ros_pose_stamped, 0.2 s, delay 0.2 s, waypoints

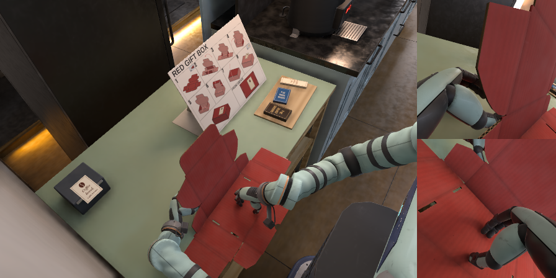R 421 18 15, 0 0 -100, 100 2 0, 36, tips 13 14 104, 17 61 105, 4 64 105. L 560 98 46, -23 -91 -34, -97 24 0, 39, tips 12 -14 105, 17 -66 105, 4 -65 106. Base. Camera 229 370 853, 42 -46 -78, -80 -60 -7
right_pose: {position: {x: 0.4212, y: 0.0179, z: 0.0146}, orientation: {x: -0.700, y: -0.714, z: -0.002, w: 0.001}}
right_gripper: {position: 0.0363}
right_thumb: {thumb_x: 0.0128, thumb_y: 0.0136, thumb_z: 0.1040}
right_index: {index_x: 0.0174, index_y: 0.0611, index_z: 0.1050}
right_middle: {middle_x: 0.0036, middle_y: 0.0638, middle_z: 0.1048}
left_pose: {position: {x: 0.5599, y: 0.0983, z: 0.0465}, orientation: {x: 0.504, y: -0.646, z: 0.353, w: 0.452}}
left_gripper: {position: 0.0390}
left_thumb: {thumb_x: 0.0122, thumb_y: -0.0139, thumb_z: 0.1045}
left_index: {index_x: 0.0174, index_y: -0.0656, index_z: 0.1053}
left_middle: {middle_x: 0.0037, middle_y: -0.0653, middle_z: 0.1056}
base: {forward: 0.0000, left: 0.0000, turn_left: 0.000}

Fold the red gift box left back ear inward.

right_pose: {position: {x: 0.4214, y: 0.0169, z: 0.0056}, orientation: {x: -0.700, y: -0.714, z: 0.003, w: 0.001}}
right_gripper: {position: 0.0462}
right_thumb: {thumb_x: 0.0130, thumb_y: 0.0134, thumb_z: 0.1042}
right_index: {index_x: 0.0184, index_y: 0.0739, index_z: 0.1062}
right_middle: {middle_x: 0.0036, middle_y: 0.0706, middle_z: 0.1067}
left_pose: {position: {x: 0.5310, y: 0.0974, z: 0.0530}, orientation: {x: 0.508, y: -0.643, z: 0.354, w: 0.452}}
left_gripper: {position: 0.0411}
left_thumb: {thumb_x: 0.0172, thumb_y: -0.0111, thumb_z: 0.1046}
left_index: {index_x: 0.0174, index_y: -0.0659, index_z: 0.1054}
left_middle: {middle_x: 0.0037, middle_y: -0.0647, middle_z: 0.1050}
base: {forward: -0.0001, left: 0.0001, turn_left: 0.000}
